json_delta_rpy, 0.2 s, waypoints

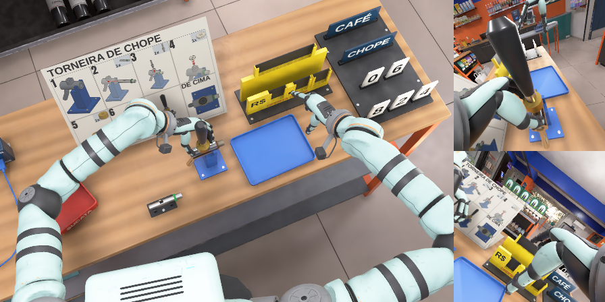R 529 -293 1080, 26 31 -91, 88 32 36, 61, tips 13 -10 103, 13 89 104, 6 37 63. L 491 -46 986, -37 -27 -89, -61 79 1, 41, tips 13 -12 105, 18 -66 105, 3 -65 105. Base. Camera 18 -85 2197, 35 -2 -94, -5 -100 0

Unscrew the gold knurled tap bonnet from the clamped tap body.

{"right": {"position": {"x": 0.0, "y": -0.3, "z": 0.0}, "rotation": {"roll": 0.1, "pitch": -0.1, "yaw": 0.0}, "thumb": {"thumb_x": -0.3, "thumb_y": 0.2, "thumb_z": 0.0}, "index": {"index_x": 0.6, "index_y": 0.2, "index_z": 0.3}, "middle": {"middle_x": 0.0, "middle_y": 0.0, "middle_z": -0.1}}, "left": {"position": {"x": 0.1, "y": -1.8, "z": 2.4}, "rotation": {"roll": -1.0, "pitch": 0.4, "yaw": -25.0}, "grip": 0.51, "thumb": {"thumb_x": -0.3, "thumb_y": 0.2, "thumb_z": 0.0}, "index": {"index_x": -1.0, "index_y": 0.0, "index_z": 0.0}, "middle": {"middle_x": 0.0, "middle_y": -0.1, "middle_z": 0.1}}, "base": {"forward": 0.1, "left": 0.2, "turn_left": 0.0}}
